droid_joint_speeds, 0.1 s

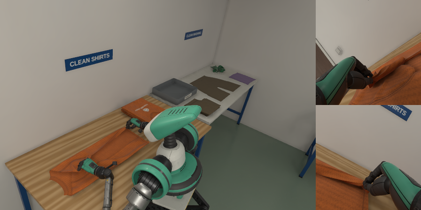R joints -1 37 10 118 -162 32 -149, 573 -350 846, 64 9 -76, 77 -17 62, 0, tips 15 40 124, 21 45 124, 6 50 126, -12 47 122, -28 49 109. L joints 27 50 -44 127 -29 -57 75, 560 160 851, 70 1 -72, -72 1 -70, 0, tips 14 -41 125, 21 -54 127, 2 -50 127, -13 -47 122, -28 -49 109. Torso joints 181. Base. Camera -219 902 1964, 35 -79 -51, -88 -46 11

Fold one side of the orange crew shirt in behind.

[0.05, 0.09, -0.01, 0.02, 0.09, 0.18, 0.03, 1.00, -0.008, -0.026, 0.019, 0.006, 0.028, 0.020, 0.002, 0.010, 0.007, 0.000, 0.000, 0.000, 0.000, 0.000, 0.000, 0.01, -0.02, -0.01, 0.03, 0.01, -0.03, -0.03, 0.99, -0.007, 0.025, 0.012, 0.001, -0.013, 0.004, -0.005, -0.016, 0.004, 0.000, -0.011, 0.000, -0.001, -0.004, 0.010, 0.000, 0.000, 0.000, 0.00]
